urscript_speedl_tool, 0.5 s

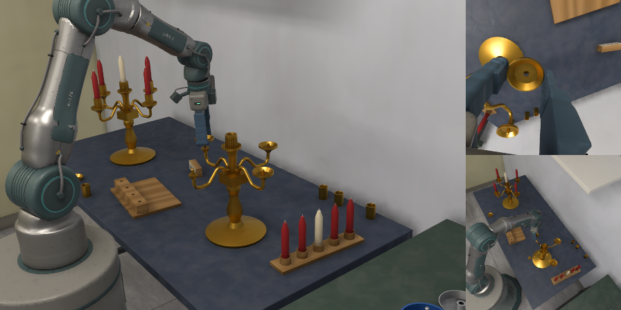R -109 574 1544, 5 99 12, 7 -12 99, 54. Base. Camera 841, -2 39 92, 100 5 0

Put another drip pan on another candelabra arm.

speedl(in_tool([0.001, -0.002, 0.020, 0.00, 0.00, 0.00]), a=5)
rq_move(129)
set_base([0.000, 0.000, 0.000])
